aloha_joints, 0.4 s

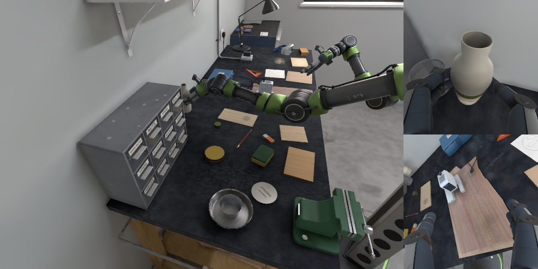R joints 24 13 114 77 -103 89, 579 -237 159, 55 40 -73, 13 -91 -39, 126, tips 0 -75 146, 12 74 147, -12 74 147. L joints 11 48 48 30 -35 79, 912 406 134, 67 52 -53, 61 -79 0, 55, tips 0 36 145, 12 -35 146, -12 -36 146. Torso joints 637. Camera 137 982 697, 57 -50 -65, -69 -73 -5
[0.194, 0.835, 0.845, 0.522, -0.607, 1.382, 0.43, 0.000, 0.036, 0.145, 0.012, -0.035, 0.146, -0.012, -0.036, 0.146, 0.417, 0.225, 1.990, 1.345, -1.798, 1.555, 1.00, 0.000, -0.075, 0.146, 0.012, 0.074, 0.147, -0.012, 0.074, 0.147, 0.637]

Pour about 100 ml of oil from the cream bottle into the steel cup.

[0.194, 0.837, 0.823, 0.536, -0.590, 1.364, 0.31, 0.000, 0.018, 0.141, 0.012, -0.020, 0.144, -0.012, -0.021, 0.143, 0.417, 0.216, 1.980, 1.341, -1.794, 1.536, 1.00, 0.000, -0.075, 0.146, 0.012, 0.074, 0.147, -0.012, 0.074, 0.147, 0.665]
